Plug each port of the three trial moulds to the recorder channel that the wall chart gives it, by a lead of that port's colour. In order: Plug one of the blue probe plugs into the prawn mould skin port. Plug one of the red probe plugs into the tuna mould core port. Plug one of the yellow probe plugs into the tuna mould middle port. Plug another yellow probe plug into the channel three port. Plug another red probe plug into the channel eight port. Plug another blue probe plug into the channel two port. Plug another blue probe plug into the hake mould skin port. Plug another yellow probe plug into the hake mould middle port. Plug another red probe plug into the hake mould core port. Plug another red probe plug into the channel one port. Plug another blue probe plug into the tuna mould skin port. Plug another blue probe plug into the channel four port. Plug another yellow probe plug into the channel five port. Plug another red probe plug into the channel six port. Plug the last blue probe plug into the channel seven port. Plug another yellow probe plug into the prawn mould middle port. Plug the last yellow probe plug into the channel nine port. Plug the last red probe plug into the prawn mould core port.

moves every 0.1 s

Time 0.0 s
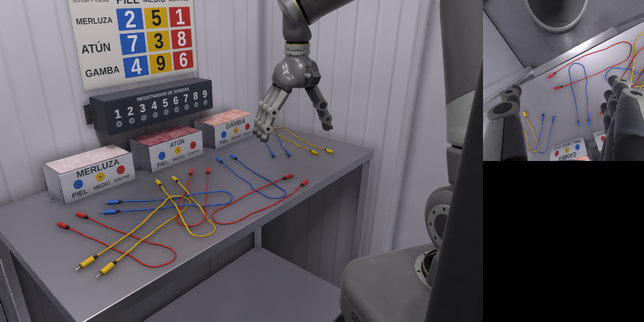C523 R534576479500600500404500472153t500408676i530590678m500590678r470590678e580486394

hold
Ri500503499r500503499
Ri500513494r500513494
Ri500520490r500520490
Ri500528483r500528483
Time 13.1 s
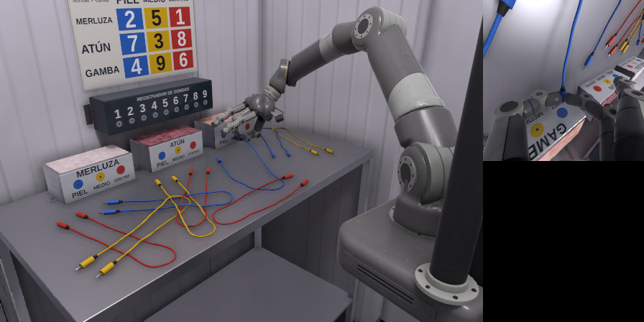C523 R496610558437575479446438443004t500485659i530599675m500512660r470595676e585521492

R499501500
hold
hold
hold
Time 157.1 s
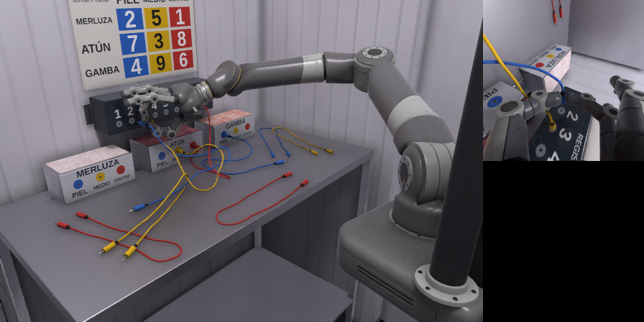C523 R432580505413538469471409470004t500485659i530592677m500512661r470592677e589546505

Ri500501500r500501500
Ri500502499r500502499
hold
R499500501
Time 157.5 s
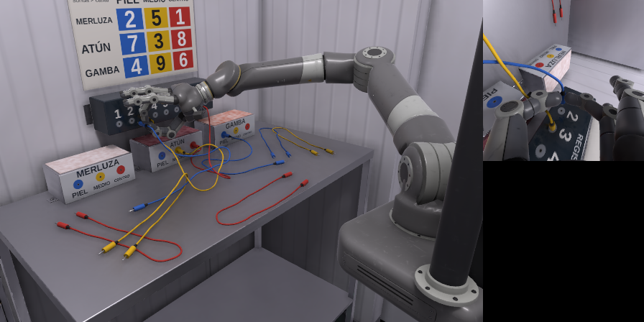C523 R432580505413538469471409470004t500485659i530593677m500512662r470593677e589546505

R496500504499500501500
R492500508498501502500
R490501510497501502500
R491501509497501502500i500501500m500484490r500501499
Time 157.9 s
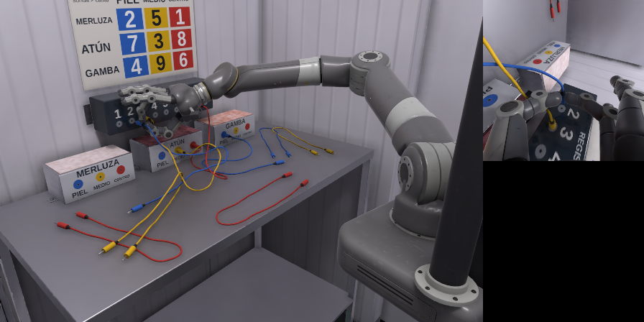C523 R429580508412536468472408473004t500485659i530593677m500512662r470593677e586549506

R493500508t500511493m500482489
R495500506t500513492m500480487
R496500504t500514491m500478485r500501500
R496500504t500516490m500475483
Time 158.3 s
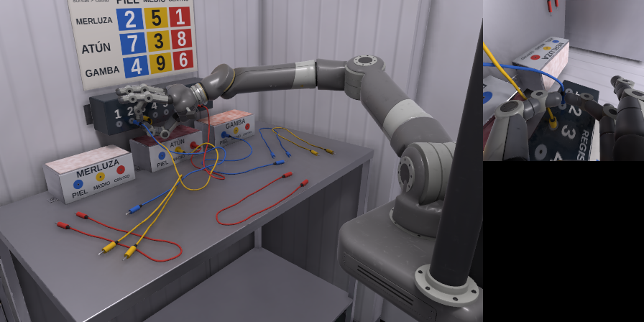C523 R427580510412534469473407474004t500485659i530595676m500512661r470594676e583551507

R497500504t500517489m500473481
R497500503
hold
hold
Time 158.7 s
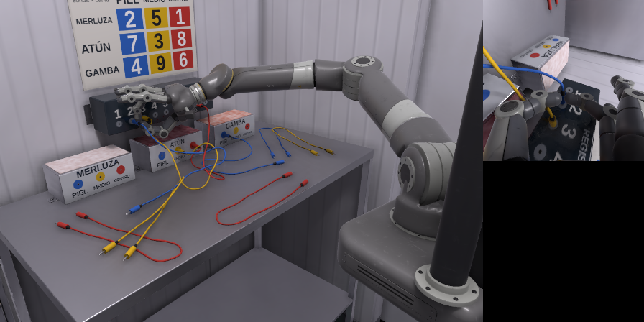C523 R426581511412534469473407474004t500485659i530595676m500512661r470595676e582551507

R499499502
hold
hold
hold
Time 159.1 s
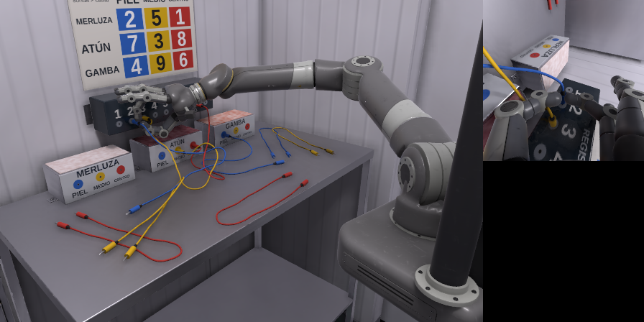C523 R426580511412534469473407474004t500485659i530595676m500512661r470595676e582551506

hold
R497500504
R495500506
R495500507
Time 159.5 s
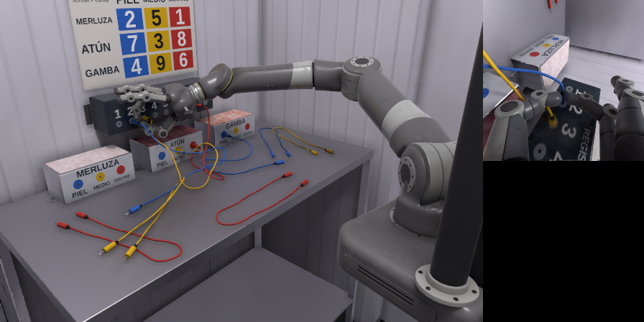C523 R425581512412534468473407474004t500485659i530595676m500512661r470595676e581552506

R495499507
R494500508
R494500509
R494500509
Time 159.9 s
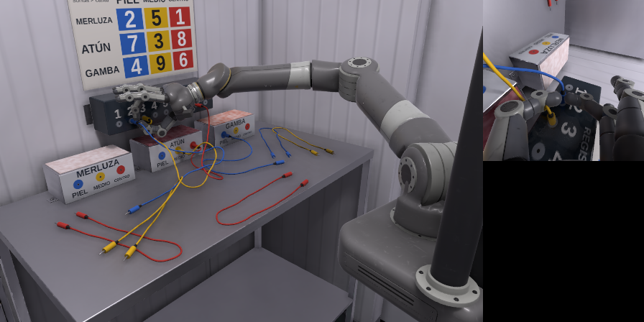C523 R424580513412535468473407474004t500485659i530595676m500511661r470595676e579552506

R495500507
hold
hold
hold
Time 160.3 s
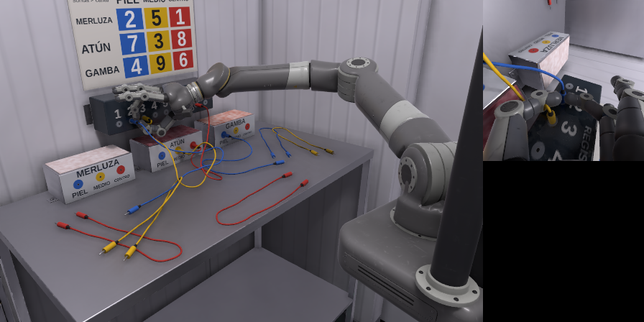C523 R424580514412535468473407474004t500485659i530595676m500511661r470595676e579552506

hold
hold
hold
hold
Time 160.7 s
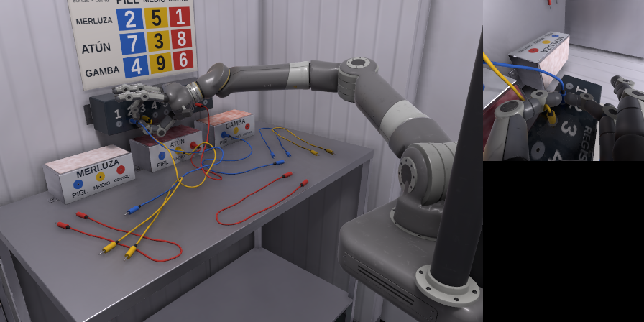C523 R424580514412535468473407474004t500485659i530595676m500511661r470595676e579552506

hold
hold
hold
hold
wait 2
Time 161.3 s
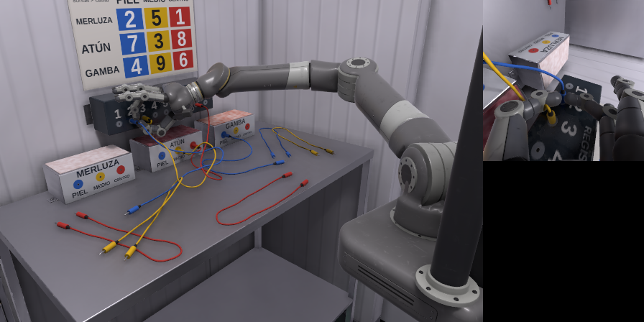C523 R424580514412535468473407474004t500485659i530595676m500511661r470595676e579552506

R498500502t500516489i500502499m500475483r500502499
R500500500t500509493i500513493m500486490r500513493
R500500499500500500500t500499497i500520488m500501497r500521488
Rt500495499i500521487m500507499r500519489
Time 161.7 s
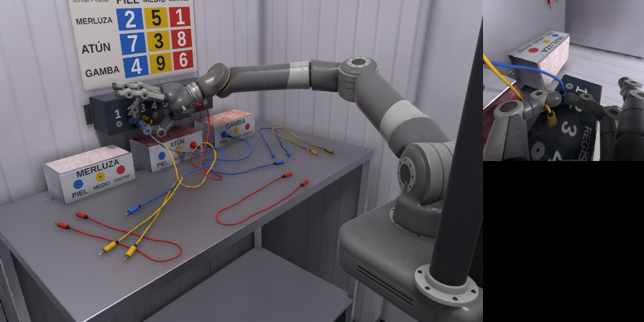C523 R423580514411535469473407474004t500484659i530605671m500511661r470606671e579552506

Rt500494499i500519487m500508499r500516489
R503499499t500494500r500512491
R512499493t500495500i500507494
R524497485m500500501
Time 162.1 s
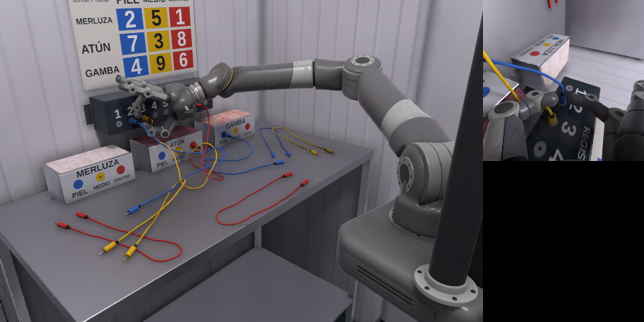C523 R427580511412535469473407474018t500478658i530624658m500519660r470623658e582551506

R534493473
R539491463500499500500r500502498
R532487461503494497500t500501501
R520485465506487494500t500502501
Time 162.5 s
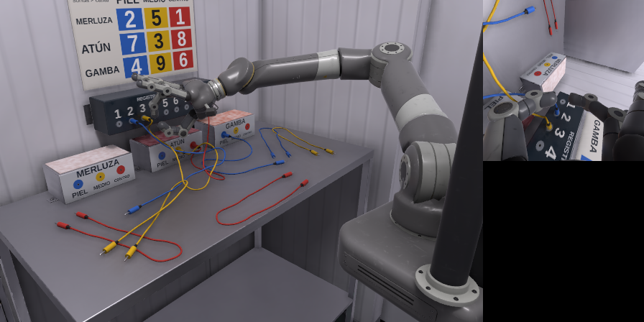C523 R442575497414538466472409470018t500477658i530625657m500518660r470623659e598543504

R506493470510480491500t500502500r500503497
R497504475513476490500
R492510478514474491500
R490512479515474492500
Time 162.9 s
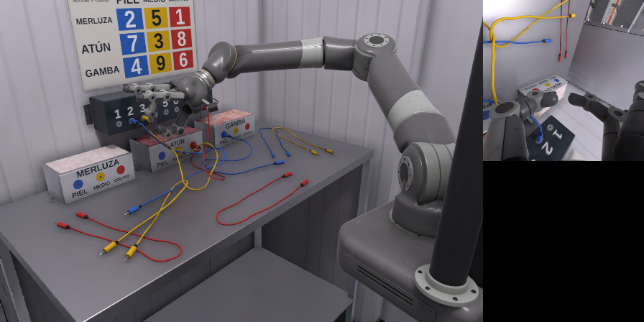C523 R442577486435556449477421443017t500479658i530625657m500518660r470623659e587537501

R490514479517475493500
R490514478518475495500
R490513478518475497500
R490514478517475499500
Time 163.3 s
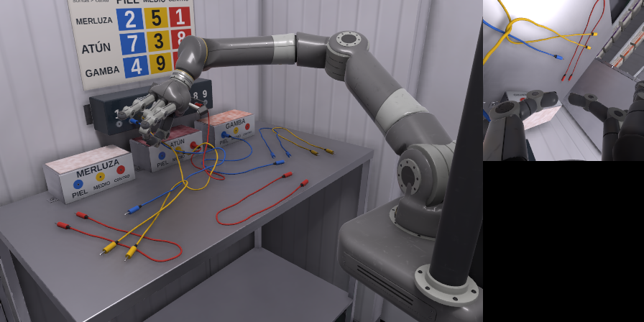C523 R439584476458573446501440420017t500479658i530625657m500518660r470622659e567535496

R491514477517475501500
R491514477518476502500
R492513477518476504500
R492514477516476506500
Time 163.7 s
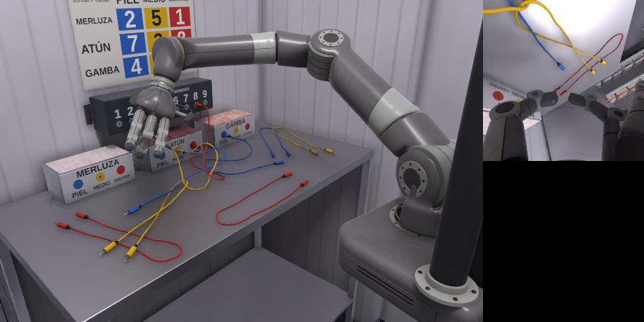C523 R436591466472584453536464414017t500479658i530625657m500518660r470622659e555534490

R493516478515476508500
R493518479514476509500
R494523480512479510500e494506501
R495528483509482509500e497510505
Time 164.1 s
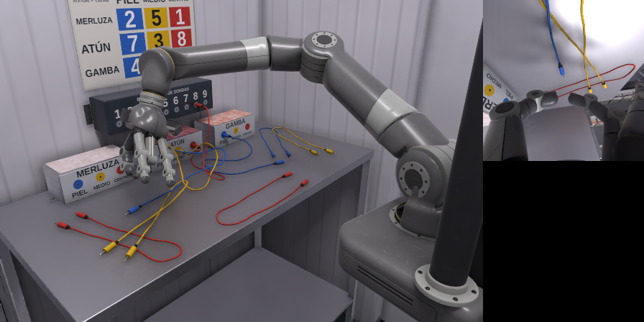C523 R433600457474588461567487427017t500479658i530625657m500518660r470622659e550535488

R499527492505490505500e499511506
R501523499502497502500
R501515501
R499507499
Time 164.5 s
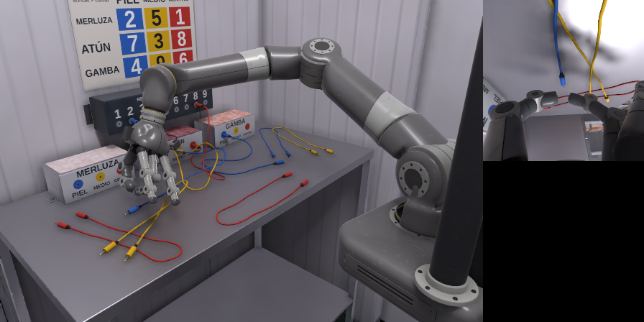C523 R433609456474589462572492431017t500479658i530625657m500518660r470622659e550539490

hold
hold
hold
R502510499500504500500
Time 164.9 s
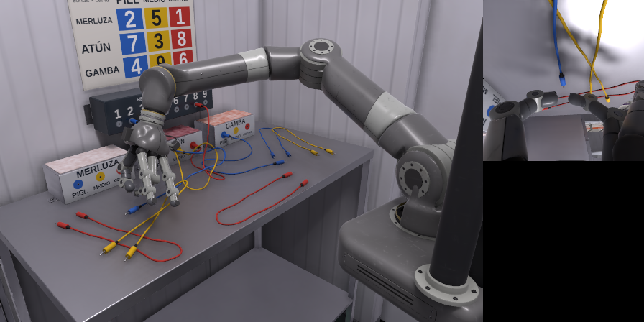C523 R433609456473589462571492430017t500479658i530625657m500518660r470622659e549539490

R502521498500508500500
R502523498500506500500
R501519500
R500514501
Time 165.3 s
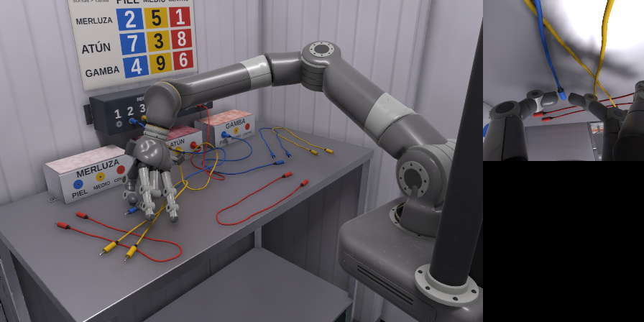C523 R434619455471589464566491425017t500479658i530625657m500518660r470622659e550541492

R500508500
R501503500
R501501500
hold
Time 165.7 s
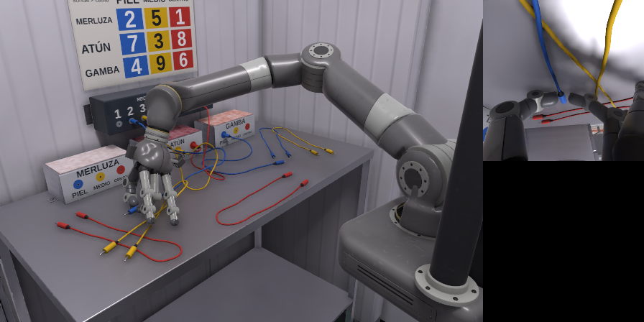C523 R434620455471589464566492426016t500479657i530625657m500518660r470622659e550541492

R500501500
Rt500503501m500495500r500502498
Rt500504501
R501501501m500494500
Rt500504500m500494499
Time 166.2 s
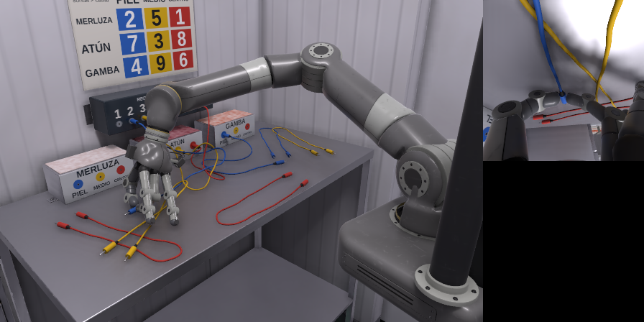C523 R434620456471589464566492426008t500482658i530625657m500514661r470622660e550541492

Rt500504500m500494499
Rt500501499i500499501m500495497
Ri500496503r500501499
R500500500t500503498i500494505m500493496r500500499
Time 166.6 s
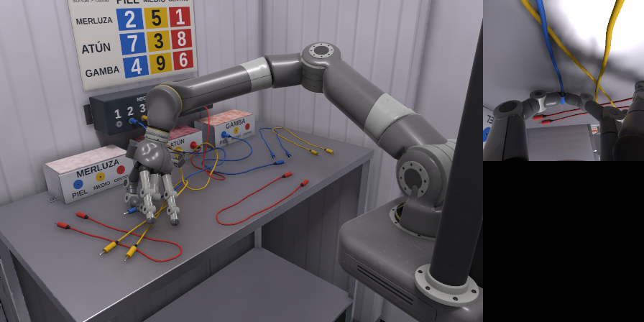C523 R434620456471589464566492426005t500483657i530624658m500511660r470621660e550541492

R500499500i500493505r500499501
R500498500t500504498i500495504m500493496
R500497500t500505498i500494504m500492496r500499500
R500492501i500495504r500499501
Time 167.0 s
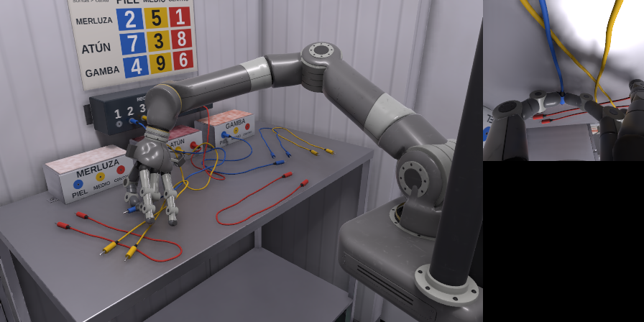C523 R434619456471589464566491426005t500483657i530618662m500511660r470619662e550541492

R501486502500501500500t500506497i500495504m500491495r500498502
R501479502499502500500i500495504m500490495r500493505
R500475502498504499500t500507497i500492505m500489494r500494504
R494475502496513496500t500507496i500492505m500488493r500493505e500490494
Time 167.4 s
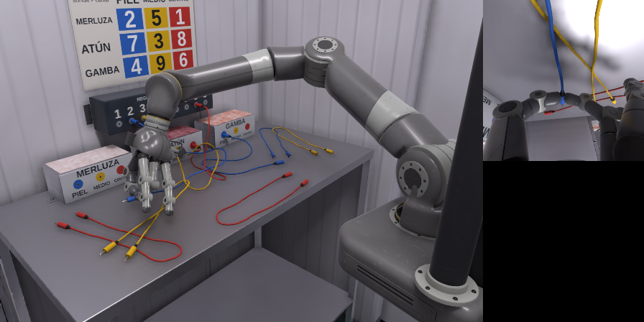C523 R434611457470588464563490423005t500483658i530611668m500511660r470612667e552537491

R489478501493522494500t500508496i500492505r500492505
R486487500491527494500i500492505m500486492r500492505
R485495499491528495500t500509495i500492504
R485499499490527497500m500485491r500496502
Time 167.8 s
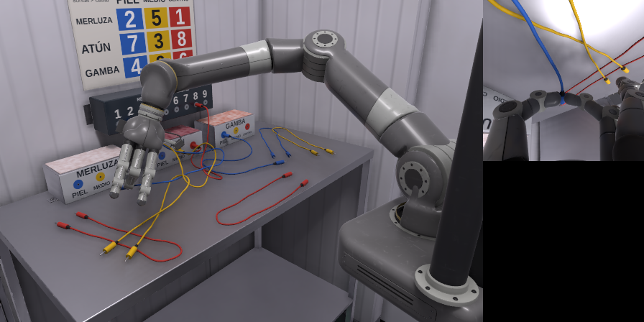C523 R428605457465587466529475408005t500483658i530601673m500511661r470605672e550533488

R485501498489527498500t500510494i500498501m500484490
R486502499489528499500i500502499m500483490
R486502498490528501500t500511494i500503499r500499500
R486502498490528502500i500503498m500482489e505492497
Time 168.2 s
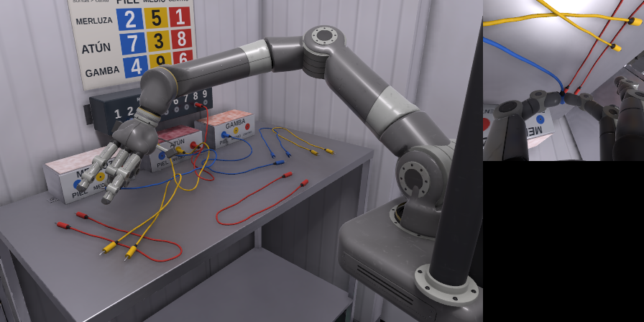C523 R421605456453583469488460409004t500483658i530600674m500511661r470602673e550531486

R486502499489527503500t500512493m500481488e503490495
R485503500490527504500e501485489
R483503500491527505500e496481483
R481505503492524506500t500513492i500499501m500479487e490481479
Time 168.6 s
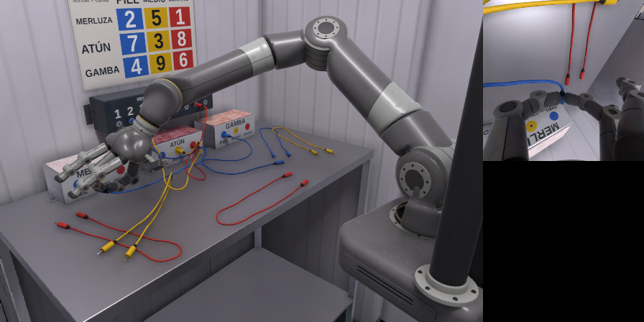C523 R414606455439576479456445429004t500484658i530602672m500511661r470601673e550525481

R480507508494520506500m500479486r500499501e486485478
R484506511497513504500e488495487
R489504510499505502500t500514491i500497501m500477485r500497501e492503496
R493503508i500497502m500478485r500497501e494505500
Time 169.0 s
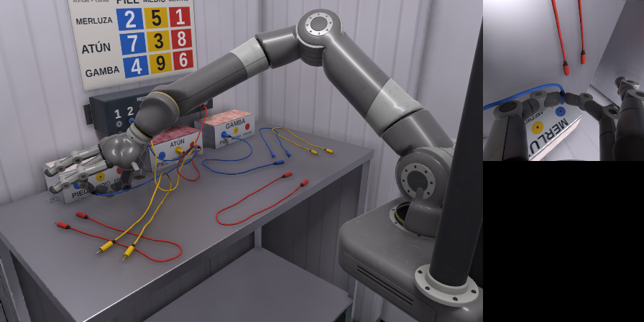C523 R406609459432572487446438443004t500484658i530600674m500511661r470600674e545523476

R495503504t500511493i500494503m500483489r500495502e496503500
R497501501t500508496i500494503m500488493r500495503e497502500
R499500501501501500500i500496502r500496502e499501500
R500500501
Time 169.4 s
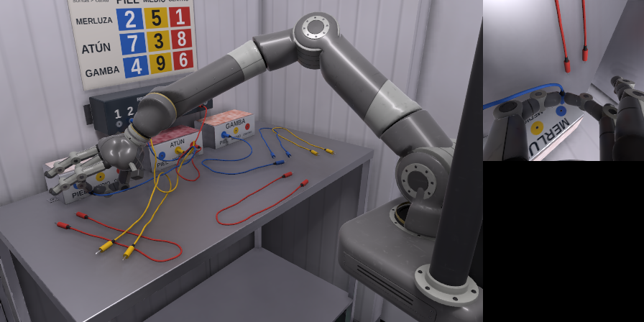C523 R405609460431572488446438443004t500484658i530595676m500511661r470595676e544524476

Rt500508495
hold
hold
R496500504500501501500
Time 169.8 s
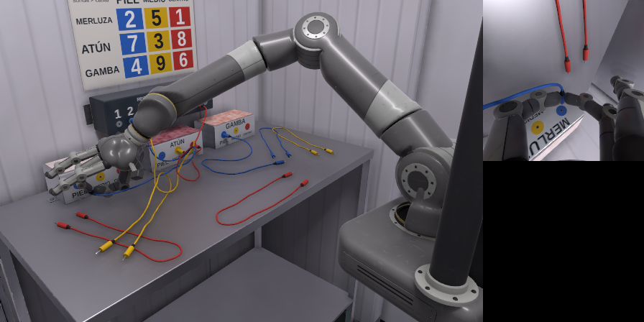C523 R405609461431572488445439443004t500484658i530594677m500511661r470594677e544524476

R491500508500502501500
R490501510500502500500
R491500510500502500500
R493499507
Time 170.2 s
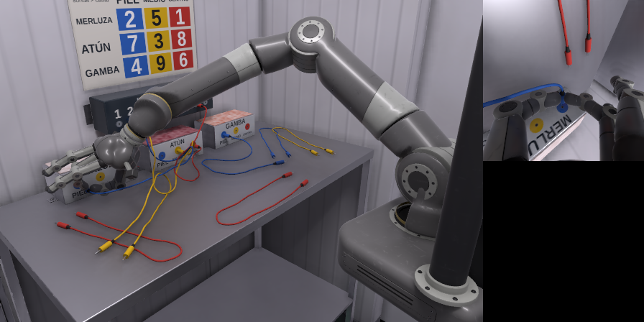C523 R401610464431572490444438444004t500484658i530594677m500511661r470594677e541526476

R495499504
R496500504
R497499504
R497499503
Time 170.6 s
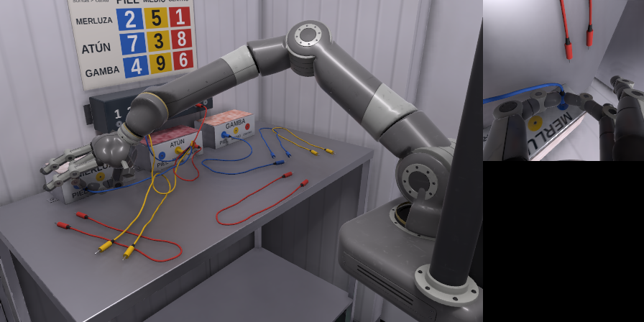C523 R399610466431571490444438445004t500484658i530594677m500511661r470594677e540528476

R497499503
hold
R499500502t500510494i500501499m500485491r500501500
Rt500511493m500483489
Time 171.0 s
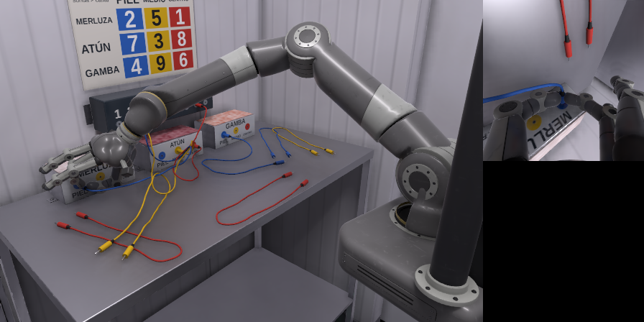C523 R398609467431571490444438445004t500484658i530594677m500511661r470594677e540529477

Rt500513492m500481487
Rt500515491m500477485
R498500504t500516489m500475482
R496500506
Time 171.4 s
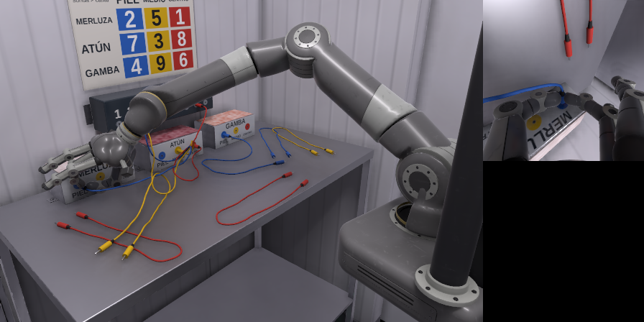C523 R398609467431571490444438445004t500484658i530595676m500511661r470595677e540529477

R495500507
R495500507m500475483
R495499508501501501500
R494500509
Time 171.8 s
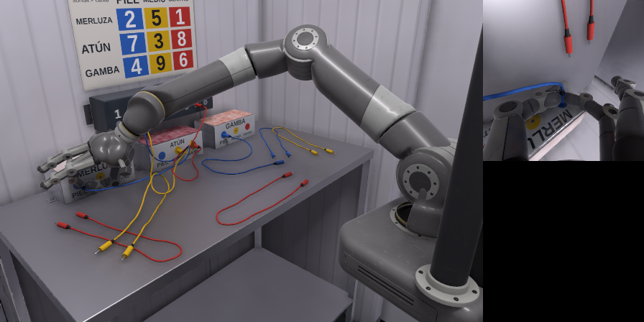C523 R397609468431571491444438445004t500484658i530595676m500511661r470595677e539530477

R495500509
R495500508
R496500507
hold
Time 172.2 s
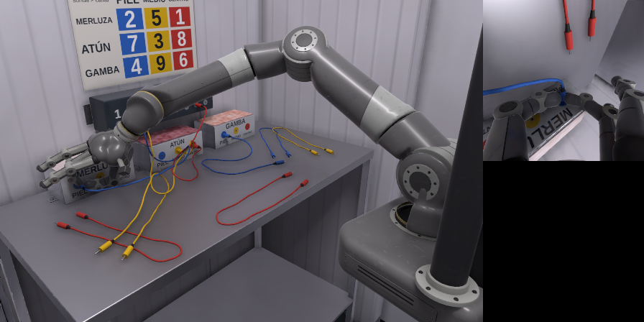C523 R395609469430571491444438444004t500484658i530595676m500511661r470595677e538531477

hold
R498500504500500500500
hold
hold
